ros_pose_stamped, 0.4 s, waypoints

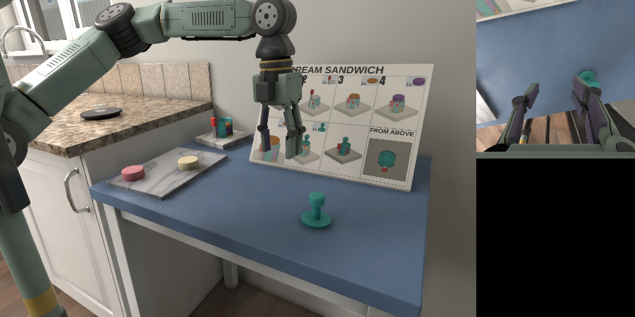R 366 -547 129, -4 -4 -100, -57 -82 6, 60. Base. Camera -221 -557 338, 92 16 -37, 15 -99 -5
pose: {position: {x: 0.3656, y: -0.5468, z: 0.1292}, orientation: {x: 0.953, y: -0.302, z: -0.012, w: 0.025}}
gripper: {position: 0.0600}
base: {forward: 0.0000, left: 0.0000, turn_left: 0.000}

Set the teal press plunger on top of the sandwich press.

pose: {position: {x: 0.2848, y: -0.6160, z: 0.1180}, orientation: {x: 0.954, y: -0.301, z: 0.000, w: 0.003}}
